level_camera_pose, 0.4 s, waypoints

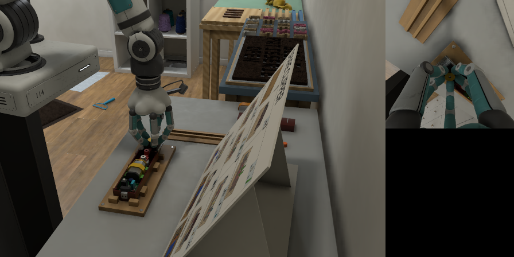R -108 509 839, -1 100 1, -35 0 -94, 21, tips 0 -19 145, 18 -5 146, 12 14 146, -10 16 146, -17 -6 146. Base. Camera 1364, 0 50 87, 100 0 0
R473627460499600501465500406021t500500500i500500500m500500500r500500500l500500500 B500500500

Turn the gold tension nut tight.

R473627460499600501465500406028t500496501i503498500m502504500r497503500l496499501
